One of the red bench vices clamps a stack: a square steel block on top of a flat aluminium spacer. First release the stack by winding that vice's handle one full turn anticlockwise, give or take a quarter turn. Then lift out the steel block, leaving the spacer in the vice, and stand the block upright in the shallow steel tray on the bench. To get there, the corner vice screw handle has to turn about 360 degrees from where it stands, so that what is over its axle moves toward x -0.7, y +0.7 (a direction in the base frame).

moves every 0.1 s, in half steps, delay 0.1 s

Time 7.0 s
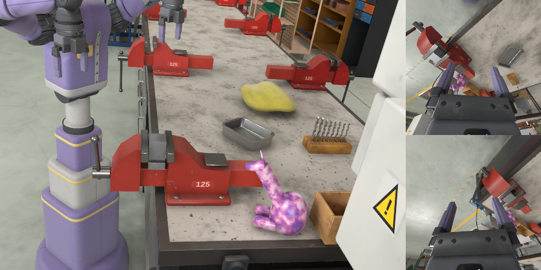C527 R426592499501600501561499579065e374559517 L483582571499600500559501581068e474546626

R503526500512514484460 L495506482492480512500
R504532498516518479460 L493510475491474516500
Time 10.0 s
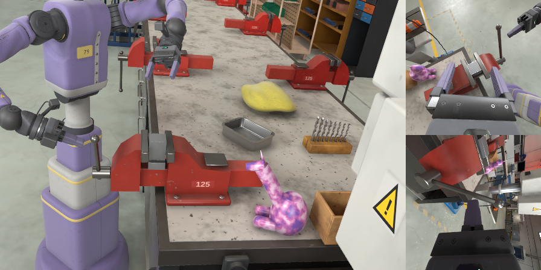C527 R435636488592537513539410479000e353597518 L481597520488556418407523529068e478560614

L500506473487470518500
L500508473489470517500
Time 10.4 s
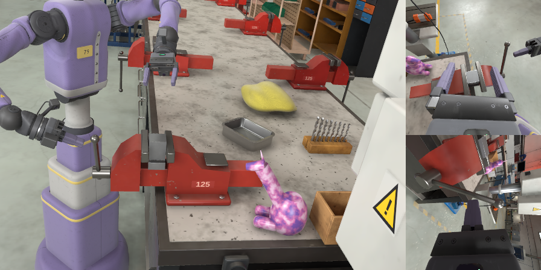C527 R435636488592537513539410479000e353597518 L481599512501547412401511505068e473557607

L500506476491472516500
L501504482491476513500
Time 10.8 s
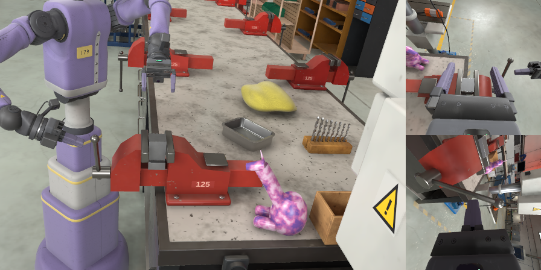C527 R434636487592537513539410479000e353597518 L482600507511543410401501488068e468555601

L499500504
hold
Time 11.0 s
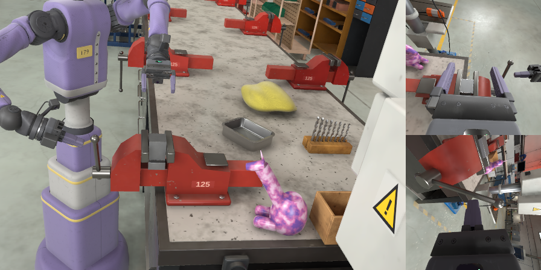C527 R435636488592537513539410479000e353597518 L482600507512542410401500487068e467555601

hold
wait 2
R496496507 L496498507
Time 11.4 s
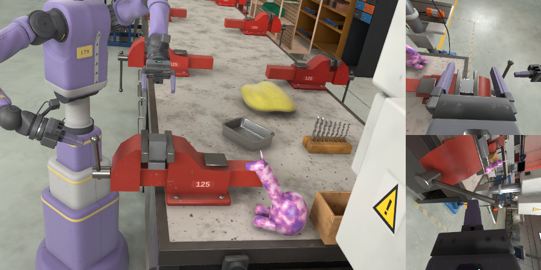C527 R435636488592537513539410479000e353597518 L482600507512542410401500487068e467555600

R496496510
hold
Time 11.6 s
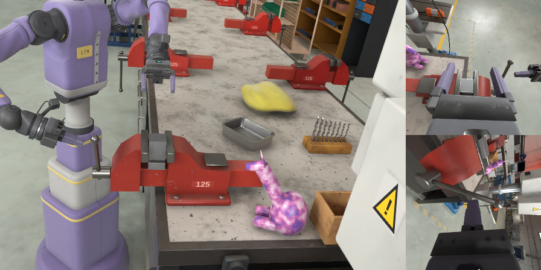C527 R434636488592537513539410479000e353596519 L481600508512542410401500487068e467555601

hold
L499498504
hold
R499504504e503518503 L497504506
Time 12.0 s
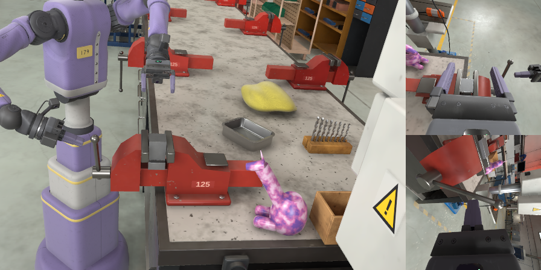C527 R434636488592537513539410479000e353596519 L481600508512542410401500487068e467555601

R499518504e503538503 L499518504e503526494
R499534504e503554503 L499532504e504542496
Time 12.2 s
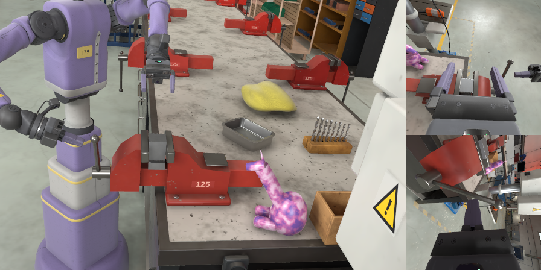C527 R434637488592537513539410479000e353597519 L481601508512542410401500487068e467555601

R499546504e504564504 L499546504501500501500e505552494
R499552504e506570505 L499554504e507556493
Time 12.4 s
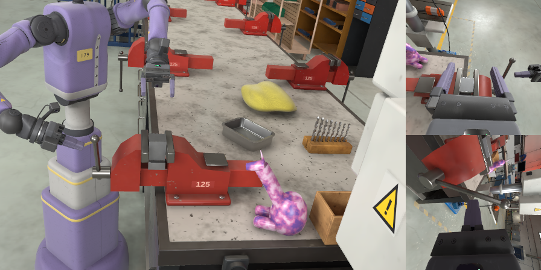C527 R434642488592537513539410479000e353606519 L481606508512542410401500487068e467562600

R499548504e504564504 L499548504e507552493
R499540504e503558503 L499540504e504548496
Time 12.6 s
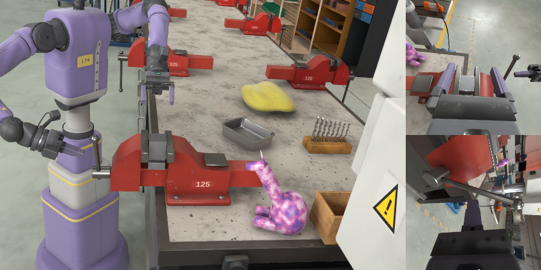C527 R434647488592537513539410479000e353610520 L481611508512543410401500487068e468564600

R497538506e503558503 L499540504e503548494
R497540506e504560504 L499540504e503546494
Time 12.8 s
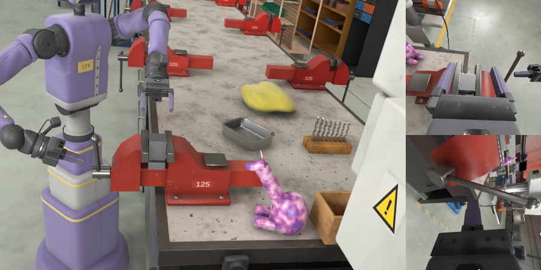C527 R434652488592537513539410479000e353616520 L482616508512543410401500487068e468569600

R499532504e503556503 L496530504e501540496
R499516504e500544503 L497516506e500528497
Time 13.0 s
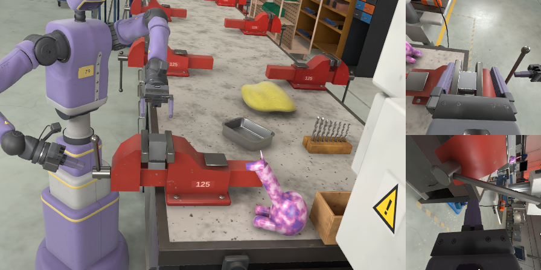C527 R434657488592537513539410479000e352624521 L481622508512543410401500487068e468575600

Re503524503 Le500516497
L499498504499500499500
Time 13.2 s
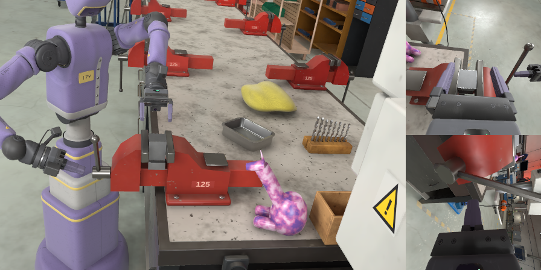C527 R434659488592537513539410479000e352626521 L481623508512543410401500487068e468576600

hold
hold
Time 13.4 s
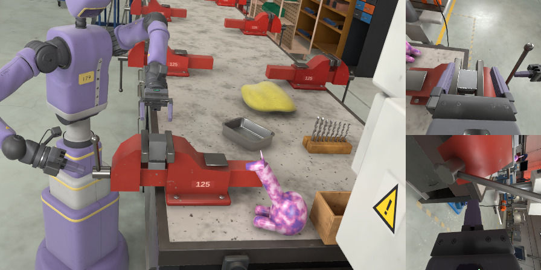C527 R434659488592537513539410479000e352627521 L481623508512542410401500487068e468576601

hold
R513502506
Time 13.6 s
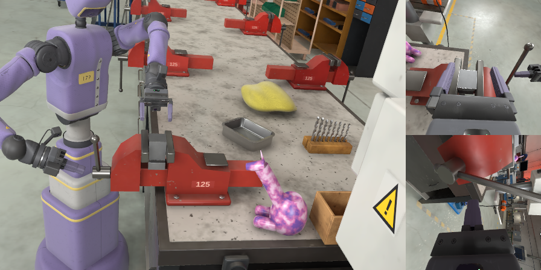C527 R434659488592537513539410479000e352627521 L481623508512542410401500487068e468576600

R529506510 L499498504
R542510511
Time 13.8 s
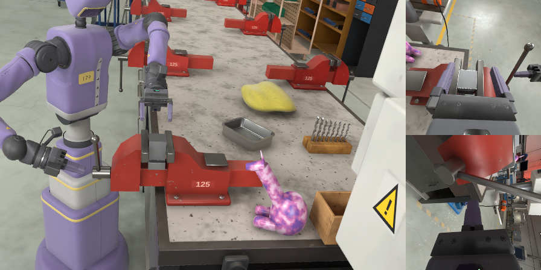C527 R437659488592537513539410479000e354629521 L481623508512542410401500487068e468576600

R546512515
R533500520
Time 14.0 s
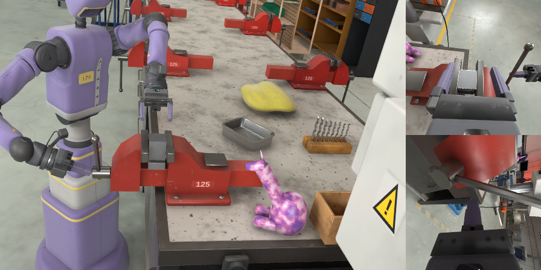C527 R440660489592537513539410479000e356630521 L481623508512542410401500487068e468576600

R517488523
R503482527
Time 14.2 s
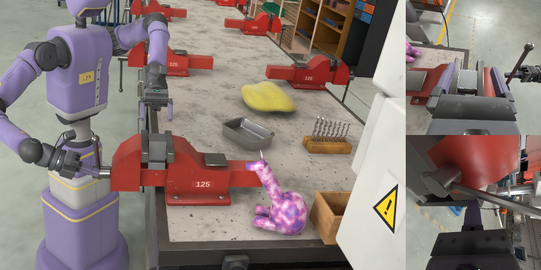C527 R445661491592537513539410479000e358631520 L482623508512542410401500487068e468576600

R497480530
R495480536499502499500
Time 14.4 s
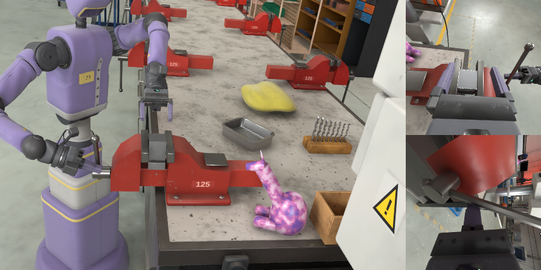C527 R445659493592538513539411479000e357630520 L481623508512542410401500487068e468576600

R494482546
R493488556
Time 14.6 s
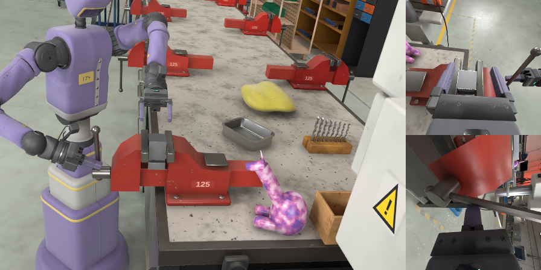C527 R445657497592537511539410479000e353626521 L481623507512542410401500487068e469576601

R491496560
R492510563
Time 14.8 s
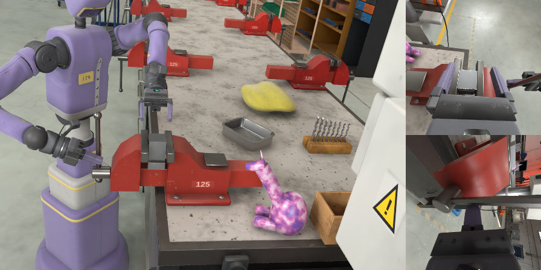C527 R444656501592537511539410479000e351625521 L481623508512542410401500487068e469576601

R491522560501498501500
R491532551
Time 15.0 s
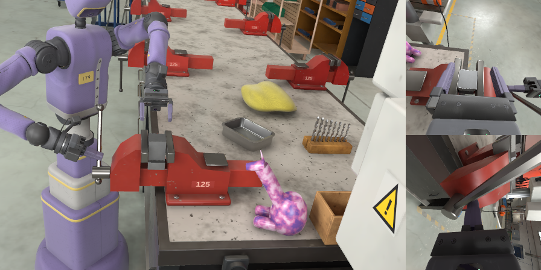C527 R443657507592537511539410479000e349623521 L481623508512542410401500487068e469576601

R491538540
R491544530
